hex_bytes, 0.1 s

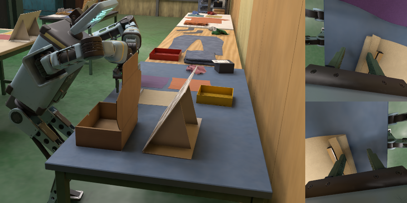R -138 620 1859, 0 100 0, -98 0 18, 57. L -111 620 2001, 0 100 1, 98 0 -18, 57. Base. Camera 662, 1 34 94, 100 -3 0

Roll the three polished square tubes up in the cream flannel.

7FE80481F8008008007B57FF7FF81C8008008007AA800800800
